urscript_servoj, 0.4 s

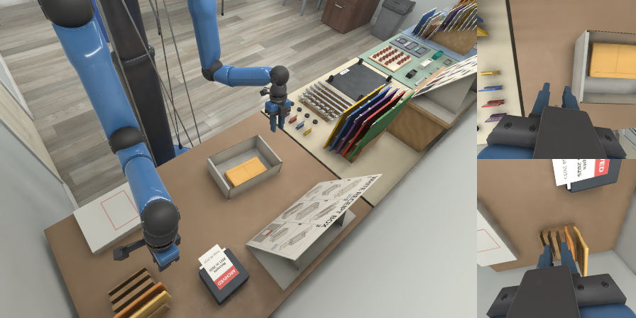R joints 16 34 78 -12 -108 -102, 601 -410 190, 0 -21 -98, 99 -14 3, 20. L joints 12 1 114 10 -100 -30, 485 262 132, 28 -11 -95, -36 -93 0, 28. Torso joints 720. Base. Camera 833 -425 914, -36 46 -81, 72 69 7
servoj([0.2771, 0.5899, 1.3666, -0.2124, -1.8864, -1.7802]) # right
rq_move(202) # right
servoj([0.2061, 0.0250, 1.9875, 0.1721, -1.7483, -0.5217]) # left
rq_move(180) # left
set_torso([0.720])
set_base([0.000, 0.000, 0.0000])

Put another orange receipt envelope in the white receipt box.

servoj([0.4145, 0.7790, 1.0275, -0.2025, -1.7422, -1.9063]) # right
set_base([0.000, 0.000, 0.0003])
